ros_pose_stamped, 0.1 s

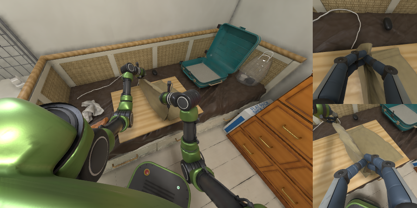R 524 133 294, 68 24 -69, 38 -92 4, 0, tips 0 -3 145, 12 6 149, -12 12 145. L 772 447 177, 55 26 -79, 52 -85 8, 0, tips 0 6 145, 12 -4 147, -12 -5 146. Base. Head 22 52. Camera 104 30 769, 57 23 -79, 37 -93 0
right_pose: {position: {x: 0.5236, y: 0.1326, z: 0.2937}, orientation: {x: -0.901, y: -0.187, z: -0.387, w: 0.056}}
right_gripper: {position: 0.0000}
right_thumb: {thumb_x: 0.0000, thumb_y: -0.0030, thumb_z: 0.1452}
right_index: {index_x: 0.0115, index_y: 0.0063, index_z: 0.1487}
right_middle: {middle_x: -0.0115, middle_y: 0.0119, middle_z: 0.1447}
left_pose: {position: {x: 0.7719, y: 0.4467, z: 0.1772}, orientation: {x: -0.908, y: -0.267, z: -0.318, w: 0.051}}
left_gripper: {position: 0.0000}
left_thumb: {thumb_x: 0.0000, thumb_y: 0.0058, thumb_z: 0.1449}
left_index: {index_x: 0.0115, index_y: -0.0045, index_z: 0.1466}
left_middle: {middle_x: -0.0115, middle_y: -0.0046, middle_z: 0.1463}
base: {forward: 0.0000, left: 0.0000, turn_left: 0.000}
head: {pan: 0.384, tilt: 0.907}

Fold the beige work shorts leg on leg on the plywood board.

right_pose: {position: {x: 0.5071, y: 0.1467, z: 0.2950}, orientation: {x: -0.902, y: -0.183, z: -0.387, w: 0.054}}
right_thumb: {thumb_x: 0.0000, thumb_y: 0.0130, thumb_z: 0.1362}
right_index: {index_x: 0.0115, index_y: -0.0127, index_z: 0.1397}
right_middle: {middle_x: -0.0115, middle_y: 0.0049, middle_z: 0.1417}
left_pose: {position: {x: 0.7576, y: 0.4606, z: 0.1780}, orientation: {x: -0.908, y: -0.267, z: -0.319, w: 0.052}}
left_thumb: {thumb_x: 0.0000, thumb_y: -0.0221, thumb_z: 0.1269}
left_index: {index_x: 0.0115, index_y: 0.0184, index_z: 0.1337}
left_middle: {middle_x: -0.0115, middle_y: 0.0174, middle_z: 0.1343}
base: {forward: 0.0100, left: -0.0113, turn_left: 0.003}
